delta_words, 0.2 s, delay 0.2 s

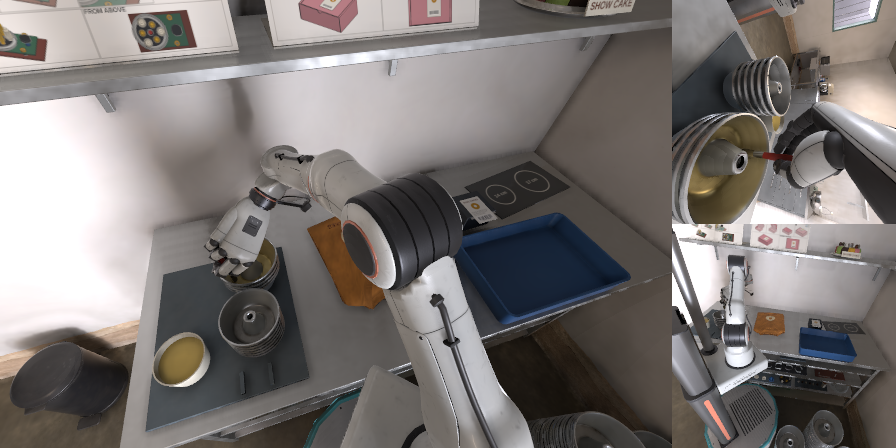R -285 606 382, -68 73 4, -3 3 -100, 6, tips 20 53 175, 33 81 177, 9 81 180, -14 61 80, -31 59 72. Base. Head 26 50. Camera 1645, 0 77 64, 100 0 0

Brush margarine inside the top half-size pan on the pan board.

R right 13 up 26 away 34 tipaway 0 close 6t502521492i499491497m500487494r500500500l501500501 B500500500
